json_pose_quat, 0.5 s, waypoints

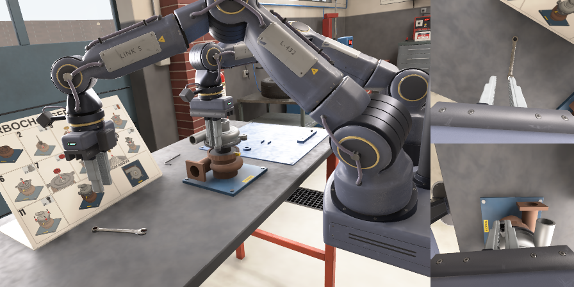R 453 167 136, 0 0 -100, 100 8 0, 8. L 509 480 138, 0 -1 -100, 43 -90 1, 22. Base. Camera -55 775 394, 61 -73 -32, -78 -61 -10
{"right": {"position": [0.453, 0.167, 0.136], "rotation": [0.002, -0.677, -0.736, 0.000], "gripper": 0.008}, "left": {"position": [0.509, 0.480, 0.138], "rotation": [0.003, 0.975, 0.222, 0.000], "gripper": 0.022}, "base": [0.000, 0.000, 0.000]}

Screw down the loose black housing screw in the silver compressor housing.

{"right": {"position": [0.460, 0.163, 0.137], "rotation": [0.003, -0.964, -0.266, 0.001], "gripper": 0.023}}
